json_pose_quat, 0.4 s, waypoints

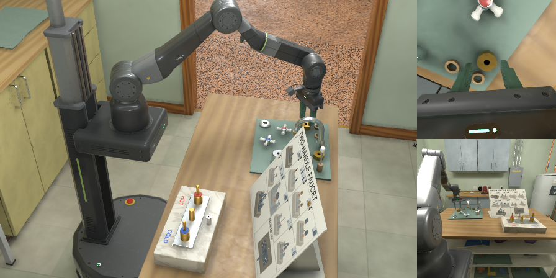R 721 153 52, 0 0 -100, -62 78 0, 49. Base. Camera 710 -1483 1171, -18 77 -61, 98 22 0
{"arm": {"position": [0.721, 0.153, 0.052], "rotation": [0.001, 0.331, -0.944, 0.000], "gripper": 0.049}, "base": [0.000, 0.000, 0.000]}

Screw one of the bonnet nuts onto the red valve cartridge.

{"arm": {"position": [0.720, 0.154, 0.023], "rotation": [0.001, 0.332, -0.943, 0.000]}}
